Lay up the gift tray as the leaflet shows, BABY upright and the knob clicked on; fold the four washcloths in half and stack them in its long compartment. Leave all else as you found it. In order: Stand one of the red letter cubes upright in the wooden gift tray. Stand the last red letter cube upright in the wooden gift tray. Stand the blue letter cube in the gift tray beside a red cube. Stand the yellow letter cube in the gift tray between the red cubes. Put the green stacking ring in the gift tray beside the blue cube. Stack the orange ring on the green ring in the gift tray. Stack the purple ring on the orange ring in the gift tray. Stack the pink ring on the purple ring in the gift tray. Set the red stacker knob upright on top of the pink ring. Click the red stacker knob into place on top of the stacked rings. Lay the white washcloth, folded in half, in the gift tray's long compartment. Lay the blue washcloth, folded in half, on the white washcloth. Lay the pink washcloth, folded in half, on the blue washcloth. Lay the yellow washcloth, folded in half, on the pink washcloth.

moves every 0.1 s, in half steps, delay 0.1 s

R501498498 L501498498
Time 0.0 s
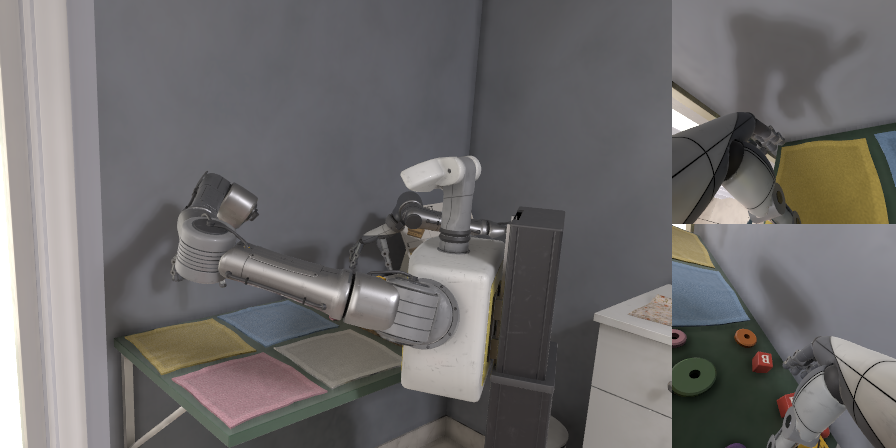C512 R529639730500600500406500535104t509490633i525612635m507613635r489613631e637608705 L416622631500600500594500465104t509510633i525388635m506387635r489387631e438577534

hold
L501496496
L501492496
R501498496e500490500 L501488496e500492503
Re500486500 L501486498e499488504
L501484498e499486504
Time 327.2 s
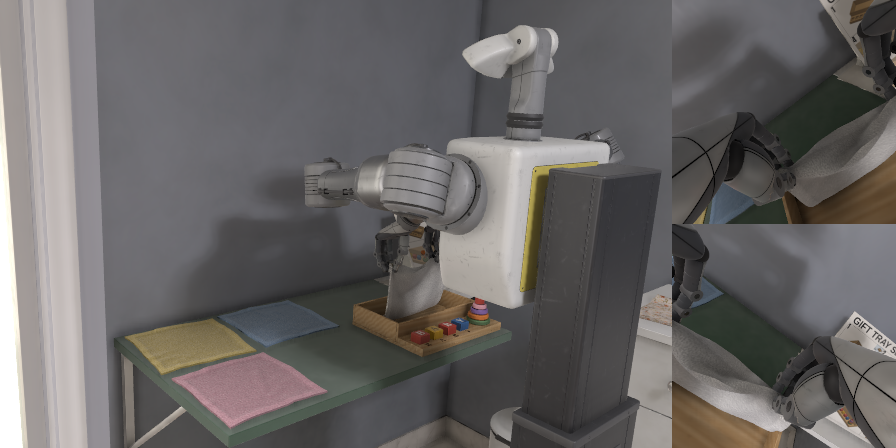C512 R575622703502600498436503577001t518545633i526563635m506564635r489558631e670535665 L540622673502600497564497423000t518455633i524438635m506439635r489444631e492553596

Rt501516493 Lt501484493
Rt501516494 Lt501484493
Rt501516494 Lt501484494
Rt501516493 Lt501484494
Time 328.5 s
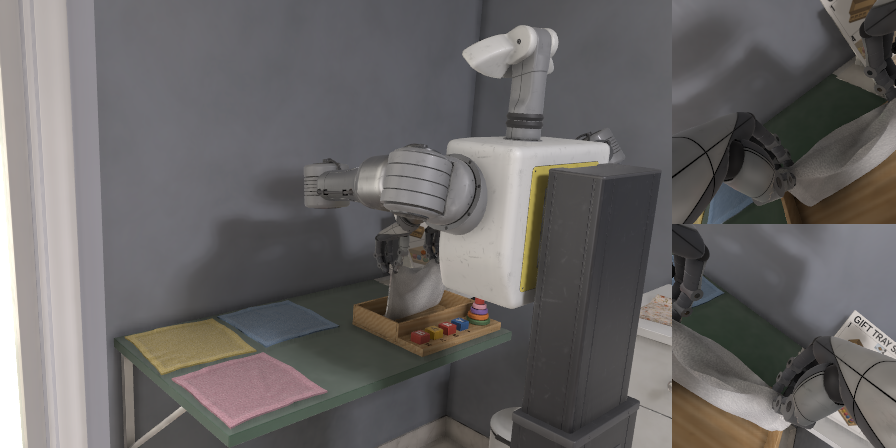C512 R575623702502600498436503577001t518545633i526563635m506564635r489558631e670535665 L540623673503600497564496423000t518455633i524438635m506439635r489444631e492554595

R507508488t501516493 L507510488t501484493
R511512486t501516493 L509514485498500499500t501483493
R513518482499500497500t501516493 L513516482t501483493
R514520481t501516493 L514520481498500499500t501483493
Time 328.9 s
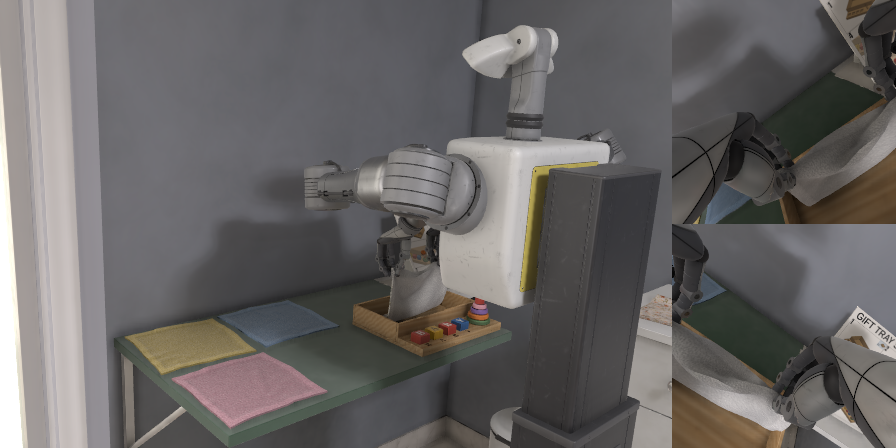C512 R576624701502600497436504577001t518545633i526562635m506564635r489558631e671536664 L541625672503600497564496423000t518455633i524438635m506439635r489444631e492555595

R513520480498500499500t501516493 L514522481498500499500t501483493
R514522481498500499500t501516493 L514522481t501483493
R514522481498500499500t501516494 L514520481498500499500t501483493
R514522481497500498500t501516494 L514520481497500498500t501483493
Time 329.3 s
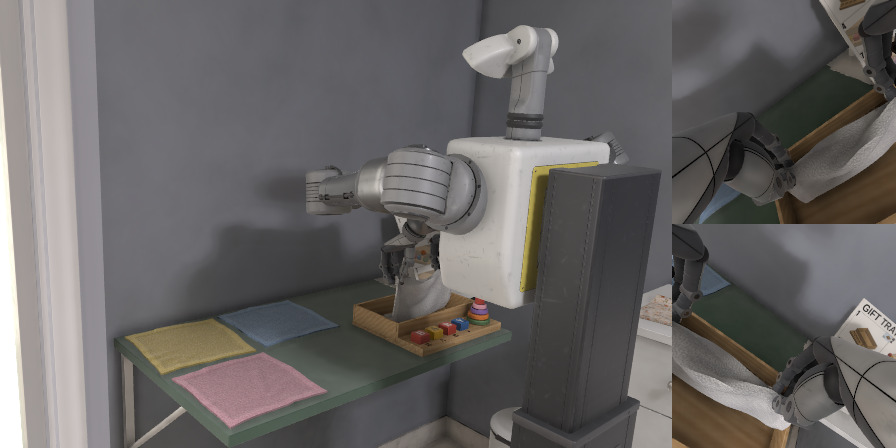C512 R579629698503600496437505577002t518545633i526562635m506564635r489558631e672537664 L544629668504600496564494423000t518455633i524438635m506439635r489444631e493558595

R514520481t501516493 L513520480t501483493
R514520481t501516493 L513522480499500497500t501483493
R514522481499500497500t501516493 L513522480499500497500t501483493
R511522481498498496500t501516493 L513522482498500499500t501483493
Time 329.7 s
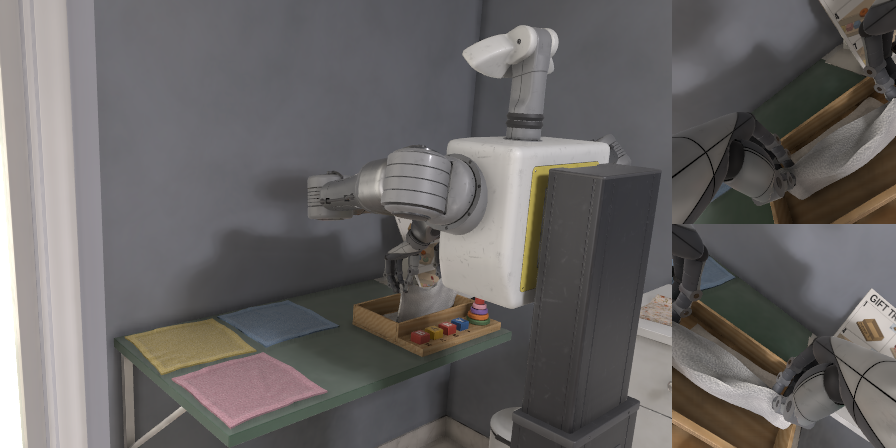C512 R582634694505600494437507577001t518545633i526562635m506564635r489558631e673539663 L548635664505600494564492424000t518455633i524438635m506439635r489444631e494561595

R510524483t501516493 L512522484497500498500t501483493
R511524486497500498500t501516493e497510505 L511524486t501483493
R507528488t501516493e492514505 L507526488497500498500t501483493
R502528492497500498500t501516493e489516507 L502528492t501483493
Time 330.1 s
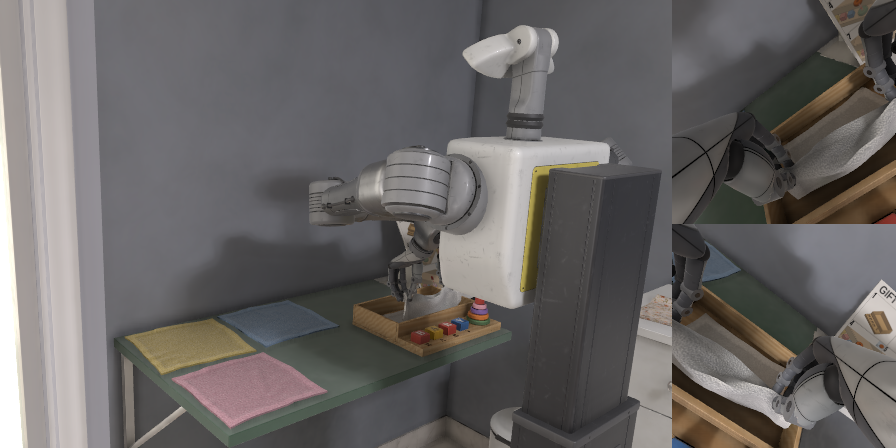C512 R585640691507600493436510577002t518545633i526562635m506564635r489558631e674541663 L550640661506600492564490424000t518455633i524438635m506439635r489444631e495564594

R499528497t501516493 L497530498498500496500t501483493
R495526504497500498500t501516493 L492528505t501483493
R489526510498500496500t501516494 L489526510498500496500t501483493
R485522512t501516494 L488522512t501483493
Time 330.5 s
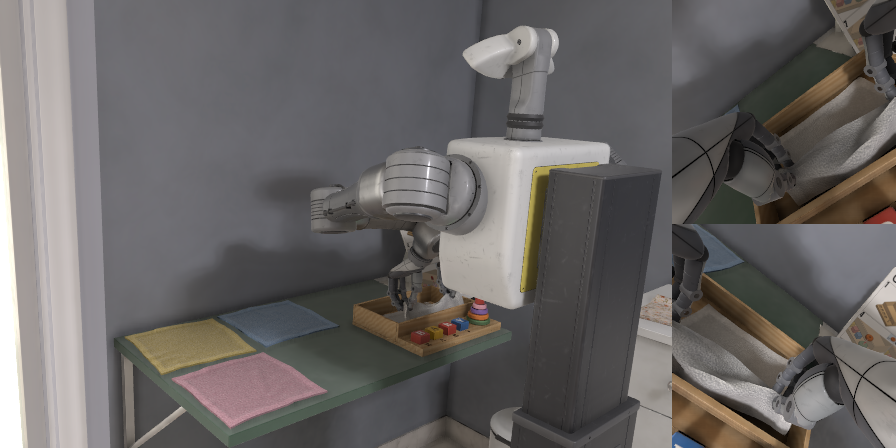C512 R585646691508599490437512576002t518545633i526562635m506564635r489558631e672545664 L550646661508599490564487424000t518455633i524438635m506439635r489444631e496568593

R484520514499500497500t501516494 L484522514497500498500t501483493
R485518517498500499500t501516493 L483518516t501483493
R482514517497500498500t501516493 L482514517499500497500t501483493
R481512519t501516493 L482512517499500497500t501483493
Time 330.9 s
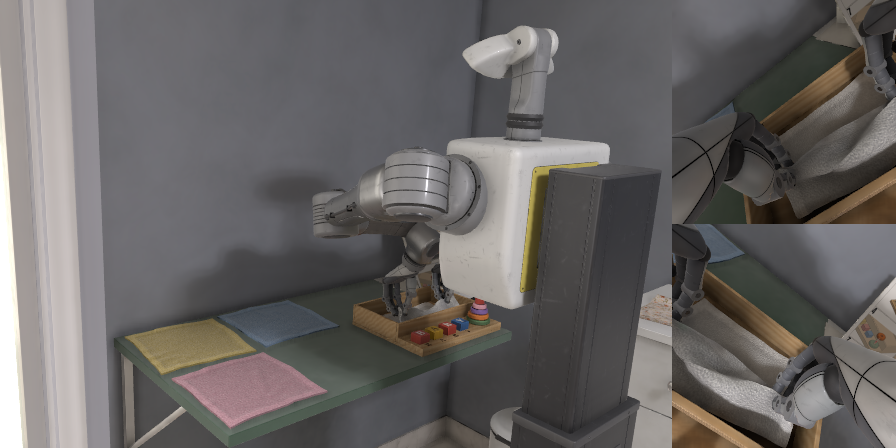C512 R582650693510599489437515576001t518545633i526562635m506564635r489558631e667549666 L548650664509599488564485424000t518455633i524439635m506439635r489444631e498570593

R481510519498500496500t501516493 L481512519498500496500t501483493
R481510519t501516493 L481510519t501483493e513514498
R481508519498500499500t501516493 L481508519499500497500t501483493
R483506516498500499500t501516493 L483508516498500496500t501483493
